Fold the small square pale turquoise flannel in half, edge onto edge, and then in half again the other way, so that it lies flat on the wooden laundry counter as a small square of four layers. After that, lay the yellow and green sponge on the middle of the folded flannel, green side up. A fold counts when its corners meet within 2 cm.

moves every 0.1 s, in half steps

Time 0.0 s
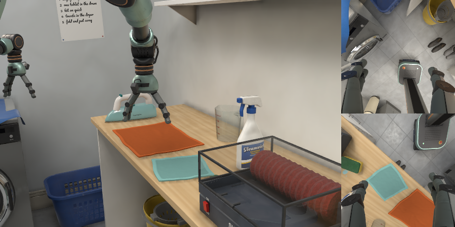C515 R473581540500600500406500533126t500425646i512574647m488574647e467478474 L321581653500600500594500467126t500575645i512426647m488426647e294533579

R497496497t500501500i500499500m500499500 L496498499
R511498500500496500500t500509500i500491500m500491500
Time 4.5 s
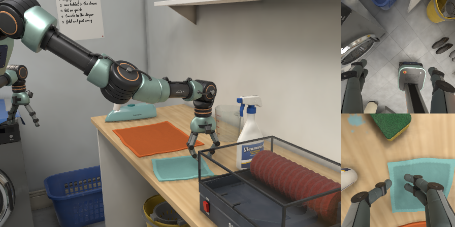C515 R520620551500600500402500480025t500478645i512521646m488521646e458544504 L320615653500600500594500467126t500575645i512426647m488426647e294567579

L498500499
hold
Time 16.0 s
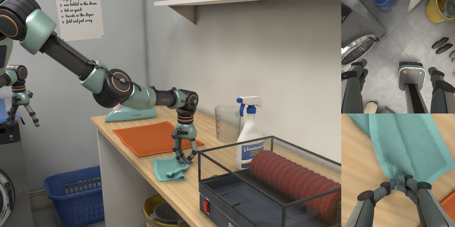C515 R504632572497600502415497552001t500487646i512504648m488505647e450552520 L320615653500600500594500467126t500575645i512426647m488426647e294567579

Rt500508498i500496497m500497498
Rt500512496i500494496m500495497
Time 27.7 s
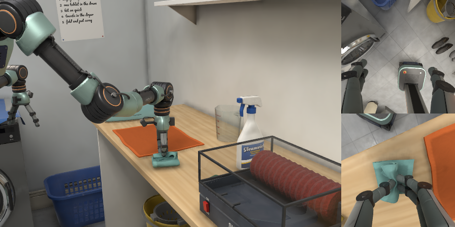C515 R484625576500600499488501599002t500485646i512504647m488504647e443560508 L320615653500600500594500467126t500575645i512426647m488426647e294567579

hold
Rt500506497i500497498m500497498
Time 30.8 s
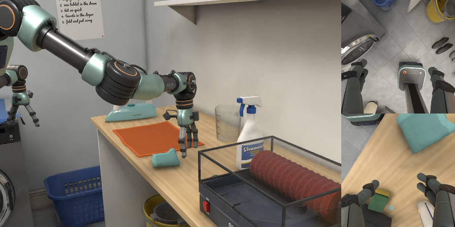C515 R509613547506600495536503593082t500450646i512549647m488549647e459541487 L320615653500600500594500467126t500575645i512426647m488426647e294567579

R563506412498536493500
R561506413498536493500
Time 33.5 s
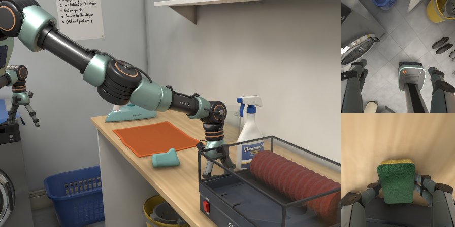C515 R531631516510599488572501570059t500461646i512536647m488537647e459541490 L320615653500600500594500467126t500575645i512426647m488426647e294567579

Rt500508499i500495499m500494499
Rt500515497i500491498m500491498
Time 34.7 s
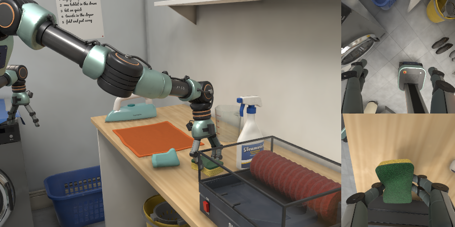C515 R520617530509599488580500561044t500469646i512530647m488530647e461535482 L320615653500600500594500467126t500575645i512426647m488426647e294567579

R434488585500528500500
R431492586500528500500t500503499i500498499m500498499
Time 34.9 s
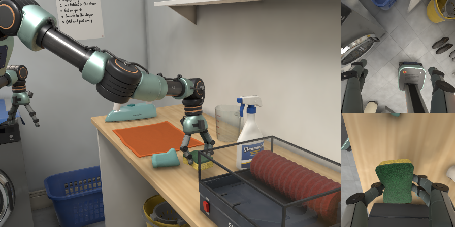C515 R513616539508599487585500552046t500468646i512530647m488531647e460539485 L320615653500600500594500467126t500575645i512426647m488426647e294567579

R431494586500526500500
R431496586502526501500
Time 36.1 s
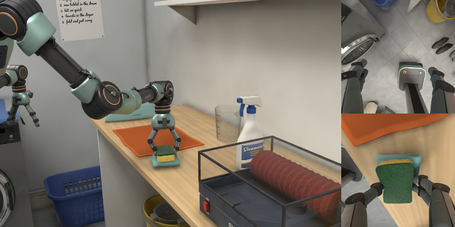C515 R485625575502599485598501518047t500467646i512531647m488532647e441560517 L320615653500600500594500467126t500575645i512426647m488426647e294567578

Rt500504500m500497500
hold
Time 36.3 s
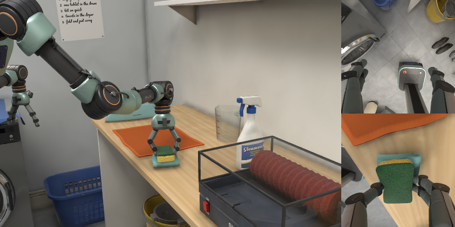C515 R485625575502599485598501518048t500467646i512532647m488532647e441560517 L320615653500600500594500467126t500575645i512426647m488426647e294567578

hold
Rt500504499
hold
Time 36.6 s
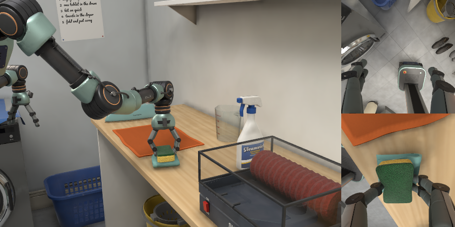C515 R486625575502599485598501518048t500467646i512532647m488532647e441560517 L320615653500600500594500467126t500575645i512426647m488426647e294567578

R499498497
hold
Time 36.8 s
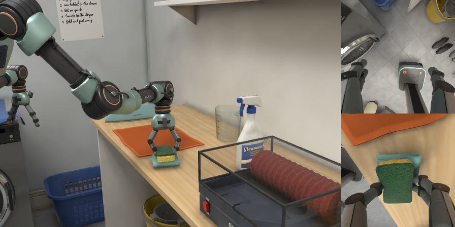C515 R486625575502599485598501518049t500466646i512532647m488532647e441560517 L320615653500600500594500467126t500575645i512426647m488426647e294567579

hold
Rt500505499m500496499
hold
Rt500501500i500501500m500501500
Rt500492500i500508500m500508500
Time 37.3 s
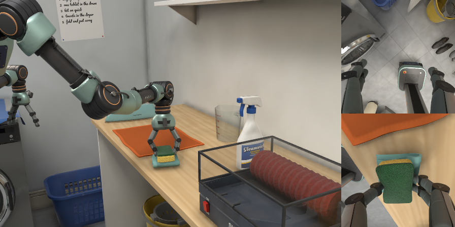C515 R486625575502599485598501518049t500466646i512532647m488533647e441560517 L320615653500600500594500467126t500575645i512426647m488426647e294567579

Rt500487500i500513500m500513500
Rt500489499i500512499m500511499
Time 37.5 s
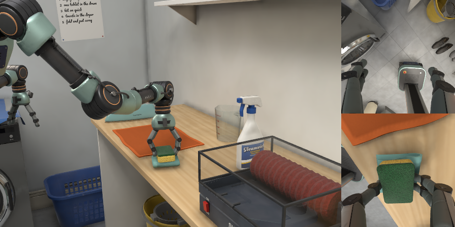C515 R486625575502599485598501518063t500459646i512539647m488539647e441560517 L320615653500600500594500467126t500575645i512426647m488426647e294567579

Rt500493499
Ri500503499
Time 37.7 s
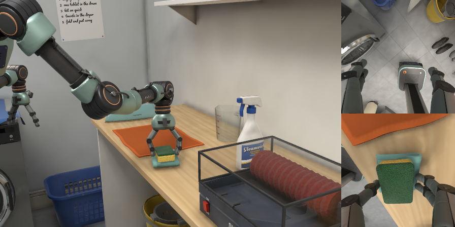C515 R486625575502599485598501518075t500453645i512546647m488545647e441560517 L320615653500600500594500467126t500575645i512426647m488426647e294567579

Rt500499500m500501500
R499494497
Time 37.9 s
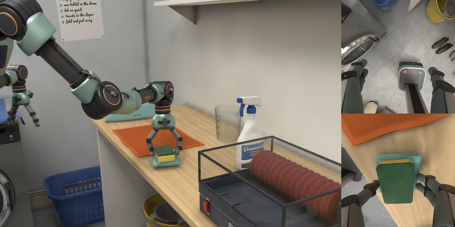C515 R486625575502599485598501518077t500452645i512546646m488546646e441560517 L320615653500600500594500467126t500575645i512426647m488426647e294567579

R498478499
R496460499
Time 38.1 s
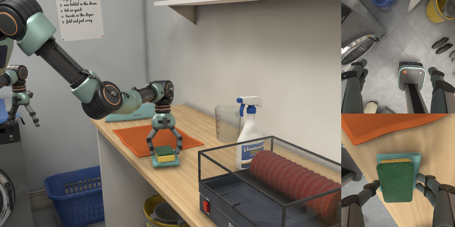C515 R486623575502599485598501518077t500452645i512546646m488546647e441560517 L320615653500600500594500467126t500575645i512426647m488426647e294567579

R493438495
R487426489
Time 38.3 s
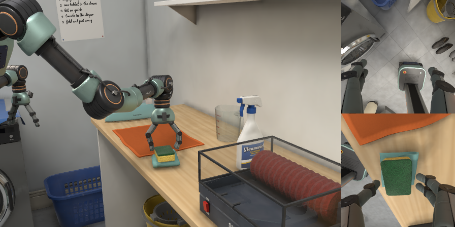C515 R485617575502599485598501519077t500452645i512546646m488546647e443559515 L320615653500600500594500467126t500575645i512426647m488426647e294567579

R479426482
R470432477500502500500
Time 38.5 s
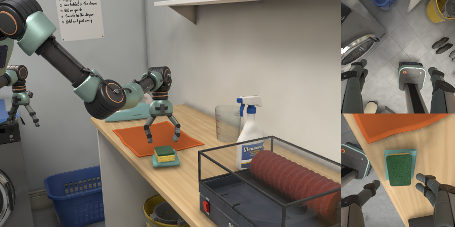C515 R483609573503599485598500519077t500452645i512546646m488546647e445558511 L320615653500600500594500467126t500575645i512426647m488426647e294567579

R470444477
R477462481
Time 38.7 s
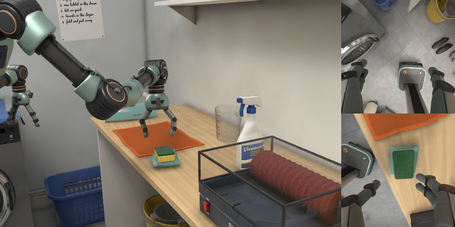C515 R480603571503599485598500518077t500452645i512546646m488546647e447557507 L320615653500600500594500467126t500575645i512426647m488426647e294567579

R487480489
hold
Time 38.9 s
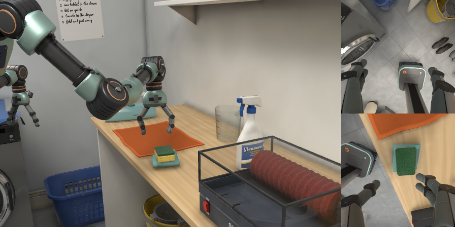C515 R479601570503599485598500518077t500452645i512546646m488546647e448556505 L320615653500600500594500467126t500575645i512426647m488426647e294567579

hold
hold
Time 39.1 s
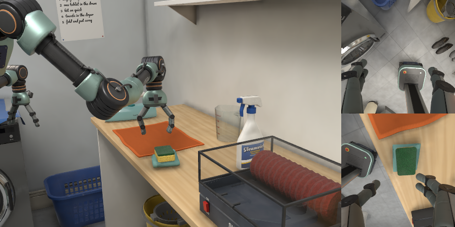C515 R479601570502599485598500518077t500452645i512546646m488546647e448556505 L320615653500600500594500467126t500575645i512426647m488426647e294567579

hold
hold
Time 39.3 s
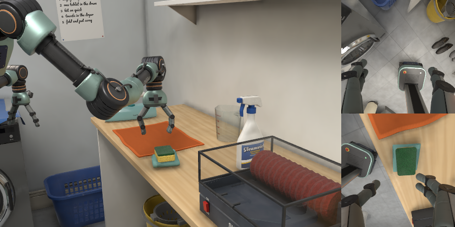C515 R479601570502599485598500518077t500452645i512546646m488546647e448556505 L320615653500600500594500467126t500575645i512426647m488426647e294567579

hold
hold
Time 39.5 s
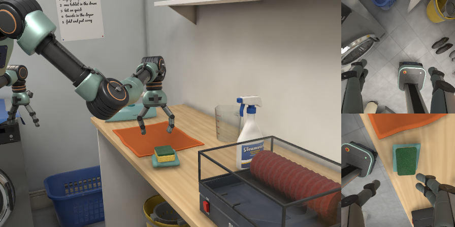C515 R479601570502599485598500518077t500452645i512546646m488546647e448556505 L320615653500600500594500467126t500575645i512426647m488426647e294567579

hold
hold
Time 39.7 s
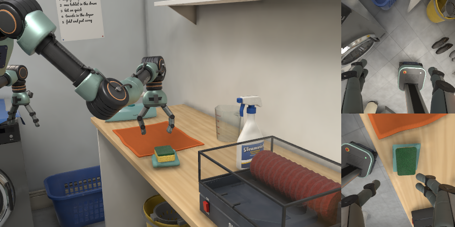C515 R479601570502599485598500518077t500452645i512546646m488546647e448556506 L320615653500600500594500467126t500575645i512426647m488426647e294567579

hold
hold
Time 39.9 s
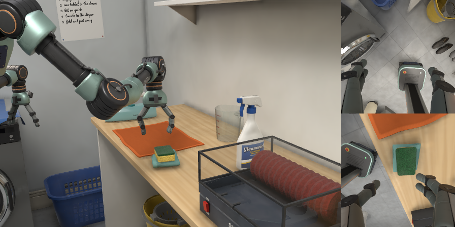C515 R479601570502599485598500518077t500452645i512546646m488546647e448556506 L320615653500600500594500467126t500575645i512426647m488426647e294567579

done
